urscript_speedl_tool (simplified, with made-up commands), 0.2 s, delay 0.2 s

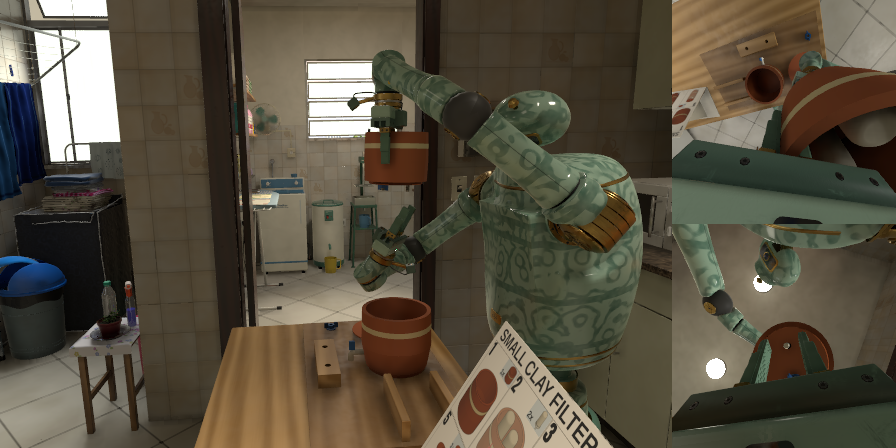R 182 187 1189, 46 -87 -19, 45 5 89, 39. L 122 49 1138, -2 100 -5, 41 5 91, 10. Base. Camera 540, 0 18 98, 100 2 0

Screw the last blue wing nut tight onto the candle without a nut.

right: speedl(in_tool([0.193, 0.014, -0.035, -0.21, 1.38, -0.34]), a=5)
right: rq_move(158)
left: speedl(in_tool([0.000, 0.000, 0.000, 0.00, 0.00, 0.00]), a=5)
left: rq_move(255)
set_base([0.000, 0.000, 0.00])
